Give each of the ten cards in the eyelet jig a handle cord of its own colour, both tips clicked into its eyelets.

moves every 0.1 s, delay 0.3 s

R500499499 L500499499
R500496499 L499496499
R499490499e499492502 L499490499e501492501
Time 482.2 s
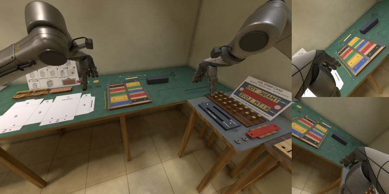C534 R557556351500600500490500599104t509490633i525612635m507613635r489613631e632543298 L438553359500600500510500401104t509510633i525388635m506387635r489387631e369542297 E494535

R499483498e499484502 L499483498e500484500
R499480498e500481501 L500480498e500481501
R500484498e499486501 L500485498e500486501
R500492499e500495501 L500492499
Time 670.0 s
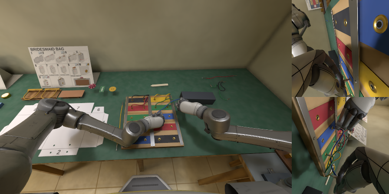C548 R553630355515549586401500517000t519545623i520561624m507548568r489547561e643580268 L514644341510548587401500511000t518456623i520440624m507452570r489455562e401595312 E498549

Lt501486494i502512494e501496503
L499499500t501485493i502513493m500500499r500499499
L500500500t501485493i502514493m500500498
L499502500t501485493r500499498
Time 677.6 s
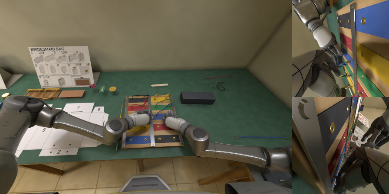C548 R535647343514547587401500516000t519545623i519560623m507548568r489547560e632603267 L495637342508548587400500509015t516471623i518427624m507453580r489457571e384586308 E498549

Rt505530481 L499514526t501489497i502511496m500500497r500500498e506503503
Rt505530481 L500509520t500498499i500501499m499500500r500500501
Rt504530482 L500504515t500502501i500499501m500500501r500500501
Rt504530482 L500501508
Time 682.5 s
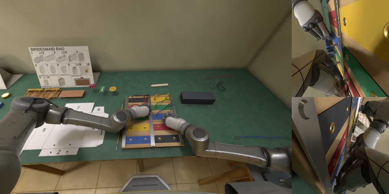C548 R535647343514547587401500516000t519545623i519560623m507548568r489547560e632603267 L495645359504549587400500505000t518456623i519441624m507453575r489456567e388588309 E498549

Rt504530482 L500506501t501491497i501507497
Rt504530482 Lt501491496i501508496
Rt504530481 Lt501490496r500500499
Rt504530481 Lt501489495i502509495
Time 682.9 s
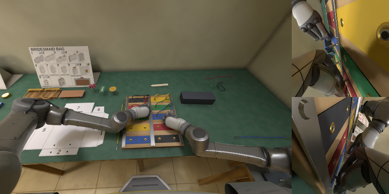C548 R535647343514547587401500516000t519545623i519560623m507548568r489547560e632603267 L495647359504549587400500505000t518456623i519441624m507453575r489456567e388589308 E498549

Rt504530481 Lt501488495i502510495m500500499
Rt504530482 Lt501487495i502511495
Rt504530482 Lt501487494i502511494r500500499
Rt503523487i505479486 Lt501490496i502509496
R500504499t501508496i502492496 L499501500t501496499i501503499r500500501
R500502499t500499500i500501500e500498503 L499499500t500501500i500499500r500500501
R501501499e501497503 L500498500
R500497497t500499500 L500496498t500502500i500499500
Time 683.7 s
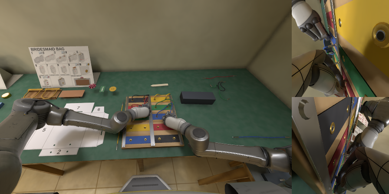C548 R535647343514547587401500516000t519545623i519560623m507548568r489547560e632603267 L495647359504549587400500505000t518456623i520441624m507453574r489456566e388589308 E498549

R499490490t500498500i500501500 L499489490t500502500i500499500
R497481484t499497500i499503500 L499482483t499503500i499496500
R497470488t499492500i499507500m500499504r500499503 L499472484t499507500i499493500m500500502r500500501e496482506
R498463498t498489500i498509500m500499507r500499505 L500466491t499509500i499491500r500501503e497475510
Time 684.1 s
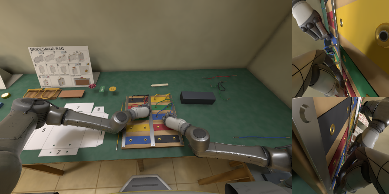C548 R535647342514548587401500516000t519544623i519562624m507548568r489547560e632602267 L495646358504549587400500505000t518458623i520440624m507453574r489456567e387589308 E498549

R499466503t498488500i499510500m500498508r500499506 L500467497t498511499i498490500m500501504r500501503
R499474503t498488500i499511500m500500507r500499506 L500474499t498511500i498490500m499500504r500501503
R499485501i499507500m500500505r500498505 L500485498t499507500
Ri499502500r500498504 Li500497500
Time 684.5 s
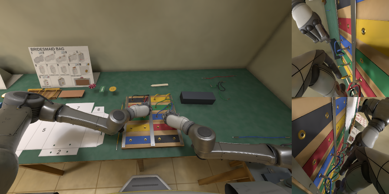C548 R534633339514548587401500516010t517533623i518571624m507547575r489546565e635596271 L494633353504549587400500505010t517467623i518430624m507453577r489456569e385579311 E498549

Ri500498500m500500502 L499499499
Rt500500499i500498500
hold
hold
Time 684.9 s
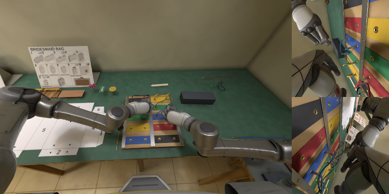C548 R534629339514548587401500516020t515525623i517577624m507547580r489543571e635595272 L494629353504549587400500505020t516474623i517424624m506453580r489457571e385577311 E498549

hold
R500500500
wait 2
R499499499
hold
Re500492510
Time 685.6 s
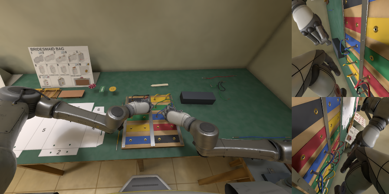C548 R534629340514548587401500516020t516526622i517576624m507547580r489543571e635595272 L494629353504549587400500505020t516474623i517424624m506453580r489457571e385577311 E498549

Re501481520
Re501474526
Re499472528
Re497471529
Re495471529
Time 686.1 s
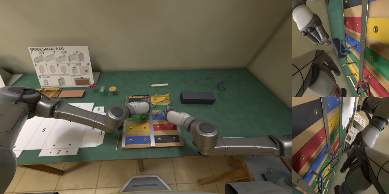C548 R534629340514548587401500516020t516526622i517576624m507547580r489543571e635588278 L494629353504549587400500505020t516474623i517424624m506453580r489457571e385577311 E498549

Re493472528
Re491473528
Re490477524
hold
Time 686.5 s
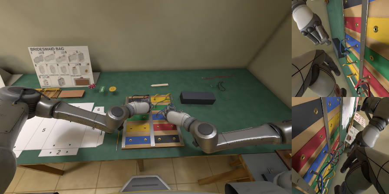C548 R534629340514548587401500516020t516526622i517576624m507547580r489543571e634577290 L494629353504549587400500505020t516474623i517424624m506453580r489457571e385577311 E498549

hold
hold
hold
hold
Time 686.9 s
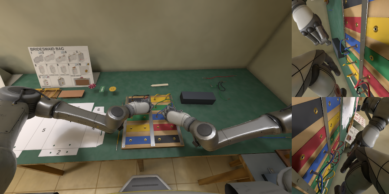C548 R534629340514548587401500516020t516526622i517576624m507547580r489543571e632571295 L494629353504549587400500505020t516474623i517424624m506453580r489457571e385577311 E498549

R505499509500504502500 L488497500502500500500t500502500i500498500
R511499520500508505500 L477495500505499500500
R516498529499512508500e501496500 L468493500507499500500e474496480
R518499534499515509500e500496501 L466493500507499500500e472495479
R520498539499516509500e499499502 L470494500506499500500e476495479
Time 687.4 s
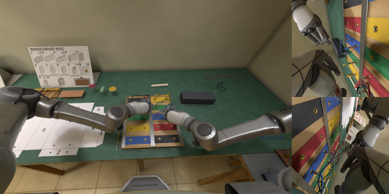C548 R535629341515548586402499518020t516526622i517576624m507547580r489543571e632571295 L493629353504548588400500505020t516475623i517423624m506453580r489457571e383577310 E498549

R522499539500516510500e498501502 L477495500505499499500e482497483
R523498539500516510500 L487497499e489498490
R523498537500517510500 L495498499501500500500e496500496
R523498534499517510500 L500499500
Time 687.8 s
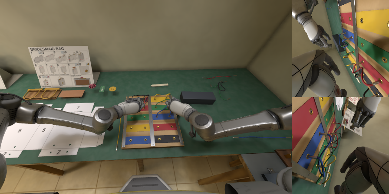C548 R543629355526552581408488537020t516526622i517576624m507547580r489543571e633570295 L480626354503540592400500503023t515476623i517422624m506453580r489457571e373575302 E498549

R524499531499516510500
R525498526499516510500
R525498521500517510500
R524498517500517509500
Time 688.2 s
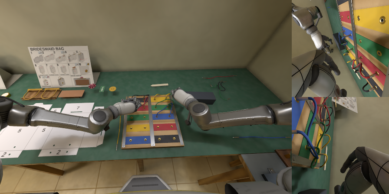C548 R553629371536558573422475558020t516526622i517576624m507547580r489543571e632570296 L477625354503538593400500503023t515476623i517422624m506453580r489457571e370574299 E498549

R524498514499516509500e498501502
R524498512499516510500
R524498512500517510500
R524499511500517509500
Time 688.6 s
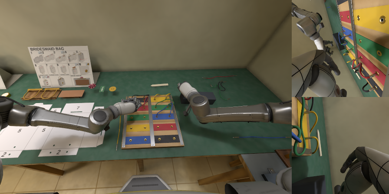C548 R565629381544565562445466576020t516526622i517576624m507547580r489543571e631572296 L477625354503538593400500503023t515476623i517422624m506453580r489457571e370575299 E498549

R523498511499516509500
R523498511499516510500e497500504
R523498511499516510500
R523497511499516509500
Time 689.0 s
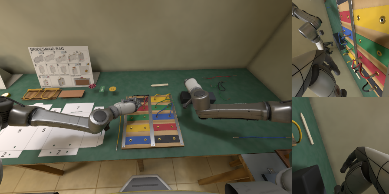C548 R574629385547572551467461586020t516526622i517576624m507547580r489543571e631573295 L477625354503538593400500503023t515476623i517422624m506453580r489457571e370575299 E498549

R522497510499517509500
R522497511500517510500
R523498511500516510500
R523498511499516509500
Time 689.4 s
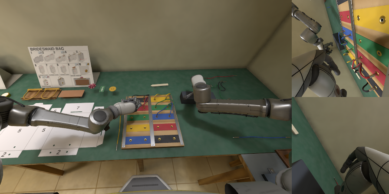C548 R584629390546580539493460591020t516526622i517576624m507547580r489543571e631572296 L477625354503538593400500503023t515476623i517422624m506453580r489457571e370575299 E498549

R523498511499516509500e495499507
R523498511499516510500e494498508
R524497511499516510500e494499508
R524498510499516509500
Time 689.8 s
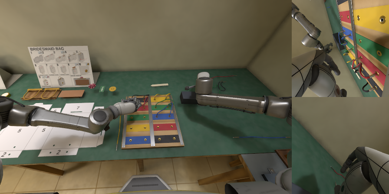C548 R595629395541588525524463590020t516526622i517576624m507547580r489543571e629573298 L477625354503538593400500503023t515476623i517422624m506453580r489457571e370575299 E498549

R524497510500516509500
R525497511499517509500
R525498511499517510500
R526498512499516510500
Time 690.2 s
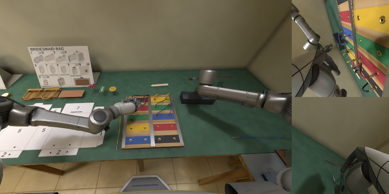C548 R604629399534593516547469583020t516526622i517576624m507547580r489543571e628573299 L477625354503538593400500503023t515476623i517422624m506453580r489457571e370575299 E498549

R527499512500516509500
R527504513500516509500e487501514
R528511514499516509500
R527520515499515508500 L499499499
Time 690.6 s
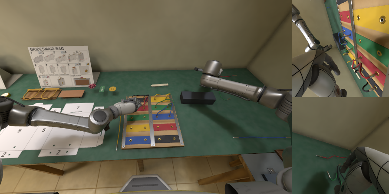C548 R616629404521598507572480567020t516526622i517576624m507547580r489543571e625573303 L477625354503538593400500503023t515476623i517422624m506453580r489457571e370575299 E498549

R524529515500513508500
R519529512500511506500
R514522509500508504500
R507511504
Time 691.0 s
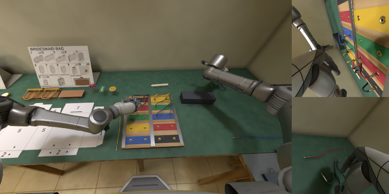C548 R627636410508600502587492549020t516526622i517576624m507547580r489543571e617576310 L477625354503538593400500503023t515476623i517422624m506453580r489457571e370574299 E498549

hold
hold
R499499498
hold
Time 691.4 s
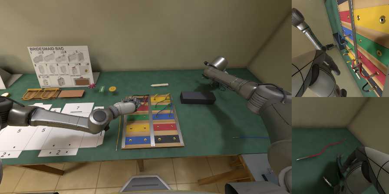C548 R632644414502600501591497541020t516526622i517576624m507547580r489543571e611579313 L477625353503538593400500503023t515476623i517422624m506453580r489457571e370574298 E498549

hold
R498505501t500503500i500496500
R497512502t501504500i501495500
R497516502t501504500i501495500
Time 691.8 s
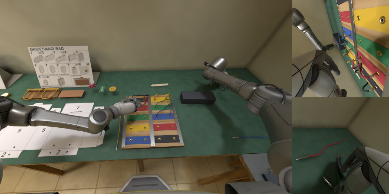C548 R632644414503600501591497541020t516526622i517576624m507547580r489543571e611579313 L477625354503538593400500503023t515476623i517422624m506453580r489457571e370574299 E498549

R497517501t501504500i501495500
R498515500t500504500i500495500
R498512499501499499500t500504500i500495500
R499508499t500504500i500495500
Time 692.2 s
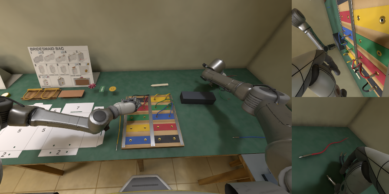C548 R631650415503600501591497541013t516529622i518571624m507547580r489543571e606583315 L477625353503538593400500503023t515476623i517422624m506453580r489457571e370574298 E498549

R499505499t501504500i501495500
R499502499t501504500i501495500
Rt501504500i501495500
Rt500504500i500496500
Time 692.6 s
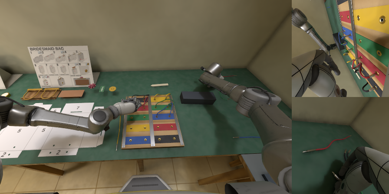C548 R631655415504600502591496542007t517534622i518566624m507547580r489543571e604585315 L477625353503538593400500503023t515476623i517422624m506453580r489457571e370574298 E498549

Rt501504501i500496501
Rt501504501i500496501
Rt500504501
Rt500502499i500499499
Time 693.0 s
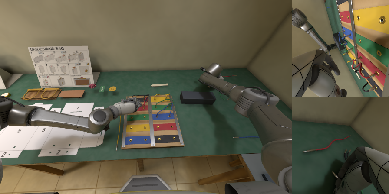C548 R631655416504600502591495542000t518539622i519561623m507547580r489543571e604585316 L477625354503538593400500503023t515476623i517422624m506453580r489457571e370574299 E498549

Rt501505497i501496497m500500498r500500499
Rt500504498m500500497r500500497
Rt500504499i501495499m500500496
Rt500504499m500500497r500500497
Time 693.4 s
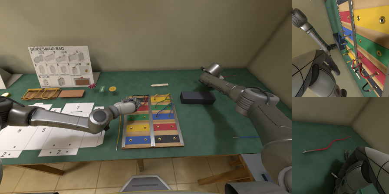C548 R631654416504600502591495542000t518541623i519559624m507547580r489543571e604585316 L477625354503537593400500503023t515476623i517422624m506453580r489457571e370574299 E498549

hold
Rm500500498r500501498
hold
hold
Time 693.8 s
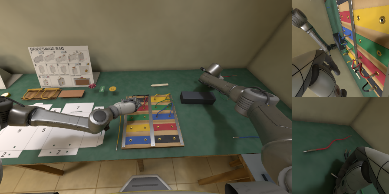C548 R631655416504600502591496542000t518541622i520558623m507547576r489543567e604585316 L477625354503538593400500503023t515476623i517422624m506453580r489457571e370574299 E498549

R499494498
R499485498e504491501
R499476498t500505498i500496498m500500499r500500499e509486500
R497469497500499500500t501506498i501495498
R494465496499497499500t501507498i501495497m500501498r500501498
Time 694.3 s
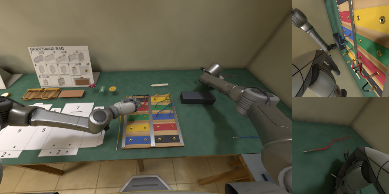C548 R631654416504600502591496542000t518542622i520558623m507547574r489544566e604585316 L477625354503538593400500503023t515476623i517422624m506453580r489457571e370574299 E498549

R491461495499495498500t501508497i501494496m500501498r500501498
R487457494499493497500t501509497i501492496m500501497r500501498
R483454493499490497500
R479450493499488496500t501510496i501491495m500500497r500501498e515477496
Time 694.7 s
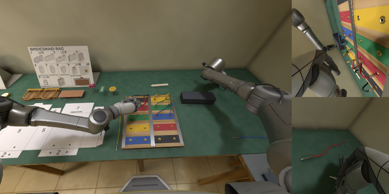C548 R629643415505600502590495544000t518542622i520558624m507547573r489545565e611579314 L477625353503538593400500503023t515476623i517422624m506453580r489457571e370574298 E498549

R478447492498488496500e513473496
R477445492498488496500e511473496
R477446492498487496500e509474497
R478446492498487495500
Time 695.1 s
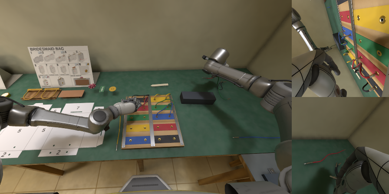C548 R622622413511599502582490557000t518542623i519558624m507548569r489546562e620567309 L477625354503538593400500503023t515476623i517422624m506453580r489457571e369574298 E498549

R477446492498487495500
R475447491498487496500
R474447490499486496500t501510495m500501499r500500499
R469451489499485495500e500477502
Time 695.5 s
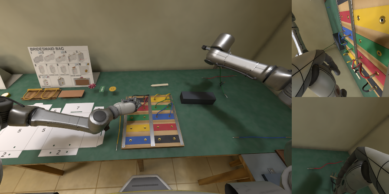C548 R614602410516599503571486569000t518542623i519558624m507548568r489546561e624559308 L477625354503538593400500503023t515476623i517422624m506453580r489457571e370575299 E498549

R464455487498485494500e497478505
R458461485498484494500e495483506
R454468483498484494500e493486507
R450476482498483494500e491490509
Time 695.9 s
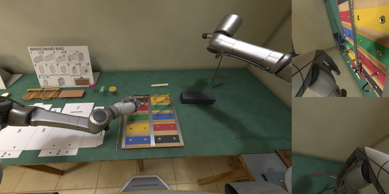C548 R602579406524597506552482584000t518542622i519558623m507549568r489546561e625548307 L477625354503537593400500503023t515476623i517422624m506453580r489457571e370575299 E498549

R447483481498483494500e489494511
R445490480498484494500e487496513
R444496480498484495500e484499515
R444499480498484495500e480500517
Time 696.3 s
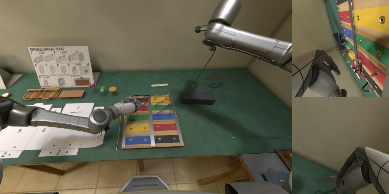C548 R586568400530595509532481593000t518542622i519558623m507549568r489546561e624544309 L477625354503538593400500503023t515476623i517422624m506453580r489457571e370575299 E498549

R444500480498483494500e478500518
R444500480498483494500e478499518
R445500480498484494500e475498519
R445499479498484494500
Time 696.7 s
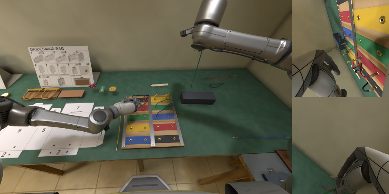C548 R560565391536592516505481598000t518542622i519558623m507549568r489546561e616542316 L477625354503538593400500503023t515476623i517422624m506453580r489457571e370574299 E498549

R446500479498484494500t501510496
R445500479498483495500
R446500480498483495500
R446500480498484494500e465494517
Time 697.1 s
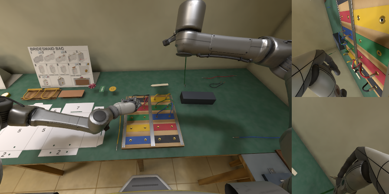C548 R537565383540589523480484597000t518542622i519558623m507549568r489546561e605541324 L477625354503538593400500503023t515476623i517422624m506453580r489457571e370574299 E498549

R447500480499484494500e464492515
R448499480499484495500
R450499480498485495500
R454499482498487496500
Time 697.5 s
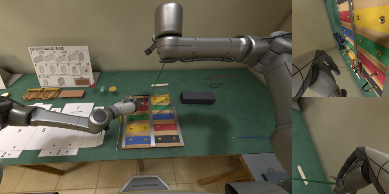C548 R517566377542586530459489590000t518542622i519558623m507549568r489546561e594540329 L477625354503538593400500503023t515476623i517422624m506453580r489457571e370574299 E498549

R459500484499488496500
R465500486499489497500
R469499487499490497500
R474499489500492498500t501510496
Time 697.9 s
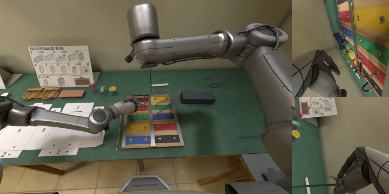C548 R496566369541583537440495580000t518542622i519558623m507549568r489546561e579537335 L477625354503538593400500503023t515476623i517422624m506453580r489457571e370574299 E498549

R479500490500494498500t501510496i502491496
R485499492500495499500t501510496e488496501
R489499494499496499500t501510496
R494499496t501510496i501491495
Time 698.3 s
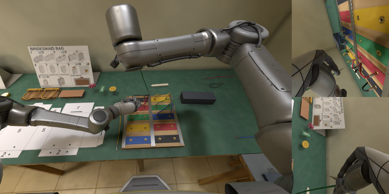C548 R481566364540581542428499570000t518542622i519558623m507549568r489546561e566536337 L477625354503538593400500503023t515476623i517422624m506453580r489457571e370574299 E498549

R499500498t501510496
hold
hold
Rt501510495
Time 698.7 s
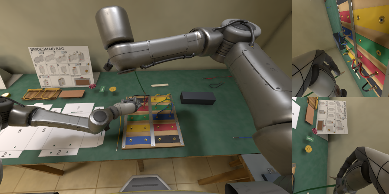C548 R477566363539581543425501566000t518542623i520558624m507549568r489546561e563535337 L477625354503538593400500503023t515476623i517422624m506453580r489457571e370575299 E498549

Rt501510495
R502499499t501511495
R503498499t501511495
Rt501510496
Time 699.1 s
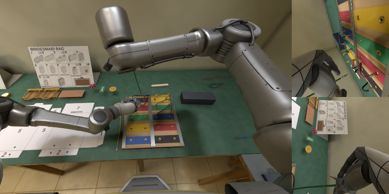C548 R477566363539581543425501566000t518542623i519557624m507549568r489546561e563535337 L477625354503538593400500503023t515476623i517422624m506453580r489457571e370575299 E498549

R502499498t501510496
Rt501510496
Rt501511495
R501499499t501511495
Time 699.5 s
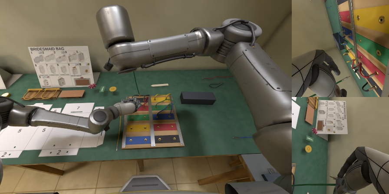C548 R477566363539581543425501567000t518542622i519557624m507549568r489546561e563535337 L477625354503538593400500503023t515476623i517422624m506453580r489457571e370575299 E498549

Rt501511495
Rt501510495
Rt501510495
Rt501511495
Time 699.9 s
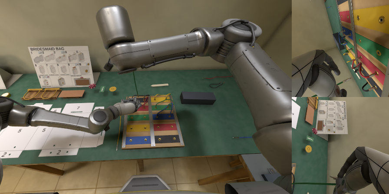C548 R477566363539581543425501567000t518542623i519557624m507549568r489546561e564535337 L477625354503538593400500503023t515476623i517422624m506453580r489457571e370575299 E498549

Rt501511496
Rt501511496
Rt501511496
Rt501510495
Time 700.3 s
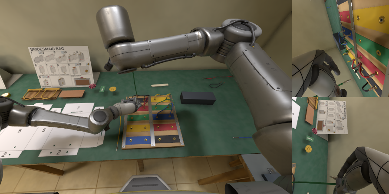C548 R477566363539581543425501567000t518542622i519557624m507549568r489546561e563535337 L477625354503538593400500503023t515476623i517422624m506453580r489457571e370575299 E498549

Rt501510495
Rt501510495
Rt501510496
Rt501510496
